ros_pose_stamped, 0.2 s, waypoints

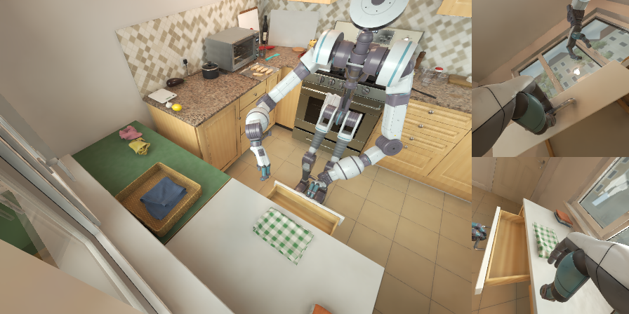R 767 -163 918, 9 0 -100, 57 82 5, 53, tips 22 21 154, 30 95 154, 6 95 154. L 595 95 685, 94 0 -34, -34 0 -94, 0, tips 22 -50 152, 29 -66 154, 6 -64 154. Base. Camera 1465 237 1859, -54 -45 -71, -62 79 -4
right_pose: {position: {x: 0.7672, y: -0.1629, z: 0.9185}, orientation: {x: 0.299, y: 0.953, z: 0.014, w: 0.041}}
right_gripper: {position: 0.0534}
right_thumb: {thumb_x: 0.0215, thumb_y: 0.0208, thumb_z: 0.1537}
right_index: {index_x: 0.0298, index_y: 0.0946, index_z: 0.1543}
right_middle: {middle_x: 0.0058, middle_y: 0.0947, middle_z: 0.1543}
left_pose: {position: {x: 0.5952, y: 0.0951, z: 0.6854}, orientation: {x: -0.580, y: 0.578, z: -0.405, w: 0.407}}
left_gripper: {position: 0.0000}
left_thumb: {thumb_x: 0.0215, thumb_y: -0.0497, thumb_z: 0.1517}
left_index: {index_x: 0.0286, index_y: -0.0659, index_z: 0.1544}
left_middle: {middle_x: 0.0064, middle_y: -0.0643, middle_z: 0.1537}
base: {forward: 0.0000, left: 0.0000, turn_left: 0.000}

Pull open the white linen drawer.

right_pose: {position: {x: 0.7657, y: -0.1627, z: 0.9195}, orientation: {x: 0.298, y: 0.954, z: 0.015, w: 0.043}}
right_gripper: {position: 0.0540}
right_thumb: {thumb_x: 0.0214, thumb_y: 0.0211, thumb_z: 0.1537}
right_index: {index_x: 0.0296, index_y: 0.0952, index_z: 0.1542}
right_middle: {middle_x: 0.0057, middle_y: 0.0952, middle_z: 0.1542}
left_pose: {position: {x: 0.5623, y: 0.0952, z: 0.6864}, orientation: {x: -0.578, y: 0.579, z: -0.406, w: 0.407}}
left_thumb: {thumb_x: 0.0247, thumb_y: -0.0724, thumb_z: 0.1424}
left_index: {index_x: 0.0287, index_y: -0.0477, index_z: 0.1466}
left_middle: {middle_x: 0.0068, middle_y: -0.0575, middle_z: 0.1498}
base: {forward: 0.0003, left: 0.0000, turn_left: 0.000}
